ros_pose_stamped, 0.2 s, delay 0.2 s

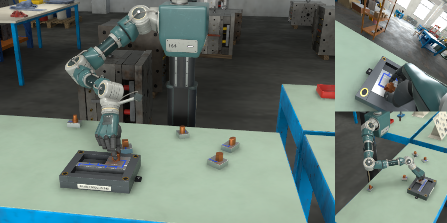R 588 -136 70, 3 16 -99, 100 1 3, 16, tips 14 26 124, 15 67 126, 7 45 62, -10 43 56, -22 41 51. Base. Camera 1720 230 698, -92 -15 -37, -17 99 1
pose: {position: {x: 0.5884, y: -0.1359, z: 0.0700}, orientation: {x: -0.701, y: -0.709, z: -0.068, w: 0.048}}
gripper: {position: 0.0158}
thumb: {thumb_x: 0.0140, thumb_y: 0.0255, thumb_z: 0.1243}
index: {index_x: 0.0152, index_y: 0.0674, index_z: 0.1261}
middle: {middle_x: 0.0066, middle_y: 0.0451, middle_z: 0.0623}
ring: {ring_x: -0.0099, ring_y: 0.0427, ring_z: 0.0557}
little: {little_x: -0.0218, little_y: 0.0414, little_z: 0.0506}
base: {forward: 0.0000, left: 0.0000, turn_left: 0.000}

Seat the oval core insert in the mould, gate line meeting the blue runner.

pose: {position: {x: 0.5879, y: -0.1368, z: 0.0689}, orientation: {x: -0.701, y: -0.708, z: -0.066, w: 0.049}}
gripper: {position: 0.0274}
thumb: {thumb_x: 0.0150, thumb_y: 0.0170, thumb_z: 0.1243}
index: {index_x: 0.0151, index_y: 0.0760, index_z: 0.1252}
middle: {middle_x: 0.0066, middle_y: 0.0438, middle_z: 0.0711}
ring: {ring_x: -0.0099, ring_y: 0.0406, ring_z: 0.0633}
little: {little_x: -0.0208, little_y: 0.0392, little_z: 0.0571}
base: {forward: -0.0001, left: 0.0000, turn_left: 0.000}
